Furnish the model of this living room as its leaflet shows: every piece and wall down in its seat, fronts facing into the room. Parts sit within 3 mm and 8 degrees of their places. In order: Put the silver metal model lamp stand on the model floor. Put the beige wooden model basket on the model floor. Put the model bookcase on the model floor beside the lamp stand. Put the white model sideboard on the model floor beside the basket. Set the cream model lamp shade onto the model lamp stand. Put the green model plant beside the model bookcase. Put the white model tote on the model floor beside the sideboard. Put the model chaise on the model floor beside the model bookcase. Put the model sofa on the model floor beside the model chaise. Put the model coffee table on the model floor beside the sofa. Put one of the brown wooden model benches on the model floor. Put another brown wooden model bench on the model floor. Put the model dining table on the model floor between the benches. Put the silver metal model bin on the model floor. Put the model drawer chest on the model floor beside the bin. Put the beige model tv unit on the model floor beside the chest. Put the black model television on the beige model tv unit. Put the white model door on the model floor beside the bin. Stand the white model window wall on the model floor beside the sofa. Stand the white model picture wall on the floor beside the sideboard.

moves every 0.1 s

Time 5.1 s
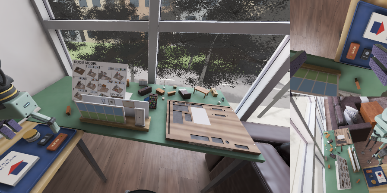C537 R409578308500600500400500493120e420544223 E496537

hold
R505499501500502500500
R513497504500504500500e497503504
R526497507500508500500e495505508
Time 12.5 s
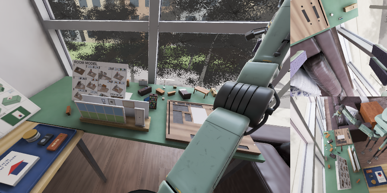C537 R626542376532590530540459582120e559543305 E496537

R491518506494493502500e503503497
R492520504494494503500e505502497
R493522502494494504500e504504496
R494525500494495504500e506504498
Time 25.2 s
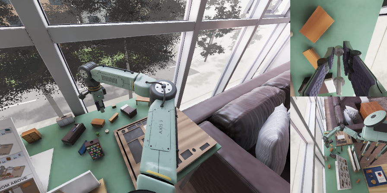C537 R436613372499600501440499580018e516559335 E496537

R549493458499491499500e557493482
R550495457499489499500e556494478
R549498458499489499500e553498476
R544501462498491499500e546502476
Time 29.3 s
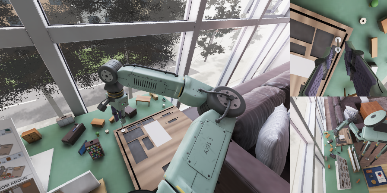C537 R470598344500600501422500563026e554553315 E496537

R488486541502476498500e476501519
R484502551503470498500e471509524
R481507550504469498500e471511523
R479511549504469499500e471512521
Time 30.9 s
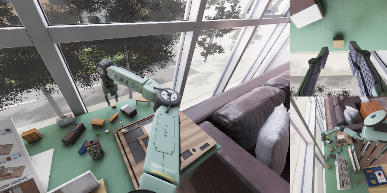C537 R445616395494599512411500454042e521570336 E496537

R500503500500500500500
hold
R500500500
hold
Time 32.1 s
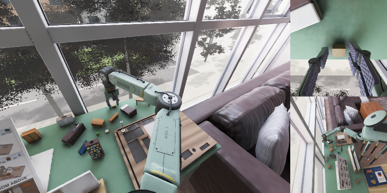C537 R445624395493599512413500451042e522573336 E496537

hold
hold
R500500500500500500473
hold
hold
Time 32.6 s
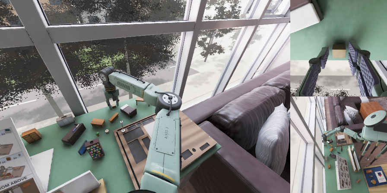C537 R445624395493599512413500451038e522574336 E496537

hold
hold
hold
hold
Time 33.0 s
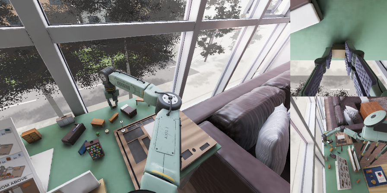C537 R445624395493599512413500451025e522574336 E496537

hold
hold
hold
R500491500
R500481499
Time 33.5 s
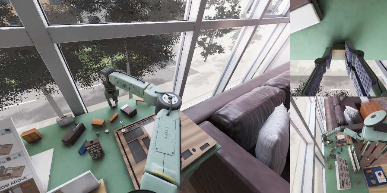C537 R445623395493599512413500451025e522573336 E496537

R502469497
R507463494e505478496
R521464482
R535472469
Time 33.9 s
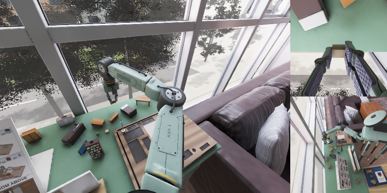C537 R449610392493599512413500451025e526566334 E496537

R544484461
R548491458e554499473
R550499455e555502468
R550503455e552506465
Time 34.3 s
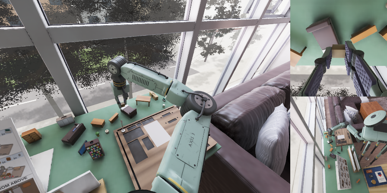C537 R468605375493599513413500451025e548565323 E496537

R547504457e548508463
R544503460
R537507466
R531513472
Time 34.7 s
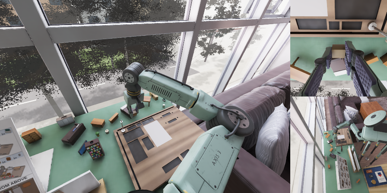C537 R486606359493599513413500451025e566569308 E496537

R519520483
R509524492
R503522498e504510496
R501516500e503506497
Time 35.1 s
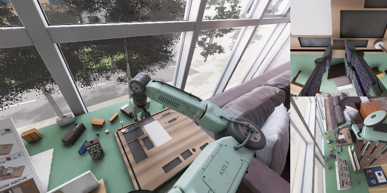C537 R491615354493599512413500451025e571575302 E496537

R500509499e502504498
R500505500e501503499
R500501500
hold
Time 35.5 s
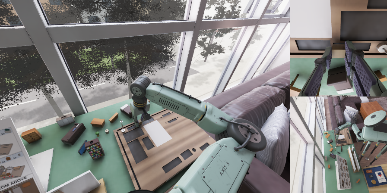C537 R491617354493599512413500451025e572575302 E496537

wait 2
R500502500
R500503500
R500505500
R500505500
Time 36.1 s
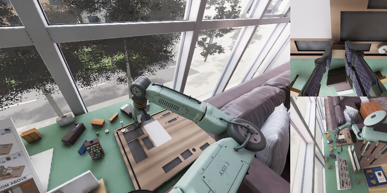C537 R491618354493599512413500451025e572576302 E496537

R500504500
R500504500
hold
R500503500
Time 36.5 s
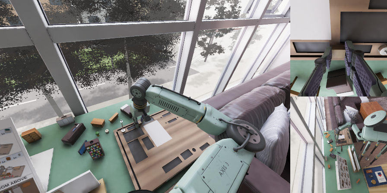C537 R491620354493599512413500451025e572577302 E496537

hold
hold
R500500500500500500510
R500500500500500500506
hold
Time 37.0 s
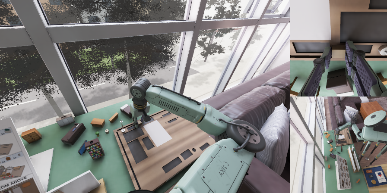C537 R491620354493599512413500451032e572577302 E496537

hold
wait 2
R500492500
R500482500
R500469498500499500500
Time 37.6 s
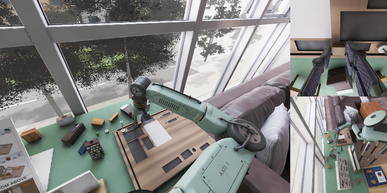C537 R491616354493599512413500451031e571575302 E496537

R499462494500496500505e498479500
R496460481499488499500e500476497
R493465468499479498500e501468491
R487477460498473498500e501477493
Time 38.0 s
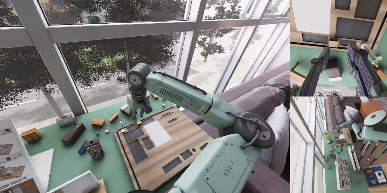C537 R490601347492599510422501438036e571566300 E496537

R481489460497471498500e497490502
R474493464497469498500e490486509
R470492468498469497500e485477512
R465490470498468497500e479480520
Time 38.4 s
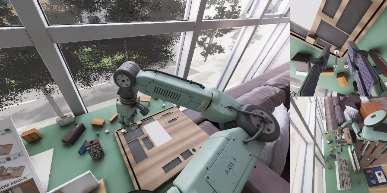C537 R480597332493600505454501411036e568558303 E496537

R463491473498468498500e472490528
R462493477498469498500e467494532
R463494478499470497500e464493531
R463493479500471497500e461493530
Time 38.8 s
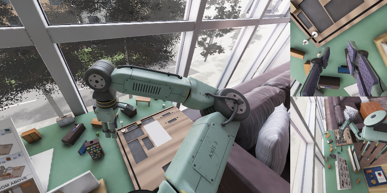C537 R465593322496600500497500400036e555554315 E496537

R465493481500473498500e461493526
R467494485500476499500
R471495488500479499500
R476498490500483499500
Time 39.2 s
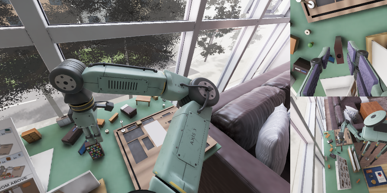C537 R451591315499600500532500405036e539551324 E496537

R482502493500487499500
R489506496500492500500
R496509498
R500507499
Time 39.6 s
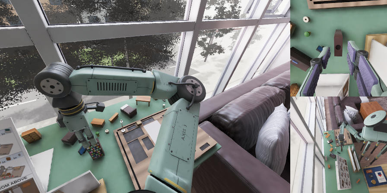C537 R446593313500600500544500410036e533552328 E496537

R500503500
hold
hold
R500504500
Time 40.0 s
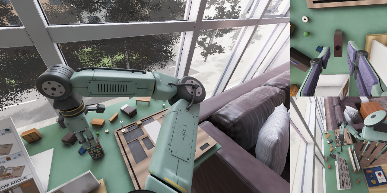C537 R446593313500600500544500410036e533552328 E496537

R500509500e501500499
R500515501
R500517501
R500516500
